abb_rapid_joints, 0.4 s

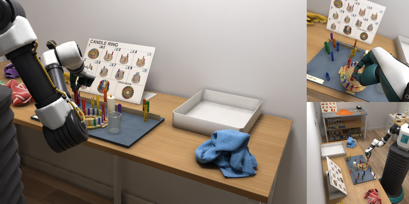R joints -13 27 138 9 -80 59, 389 -286 179, 25 30 -92, 84 -55 6, 0, tips 15 38 124, 16 54 125, 6 45 63, -10 42 56, -22 41 51. Torso joints 461. Base. Camera -816 -521 586, 93 -5 -36, -4 -100 3
MoveAbsJ [-12.7,26.9,138.2,9.2,-79.7,59.1], vmax, fine, tool0;
g_MoveTo 0.0;
Set_thumb [15.2,38.2,123.5];
Set_index [16.3,54.3,124.9];
Set_middle [6.2,45.2,63.0];
Set_ring [-10.2,42.3,56.0];
Set_little [-21.8,41.4,51.1];
Set_torso [460.7];
Set_base [0.0,0.0,0.0];

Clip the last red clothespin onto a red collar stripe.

MoveAbsJ [-18.4,34.8,140.3,9.4,-76.0,68.3], vmax, fine, tool0;
Set_thumb [16.8,51.2,119.1];
Set_index [18.7,41.0,119.8];
Set_middle [6.1,44.6,63.1];
Set_ring [-10.2,42.8,55.4];
Set_little [-21.1,40.7,51.2];
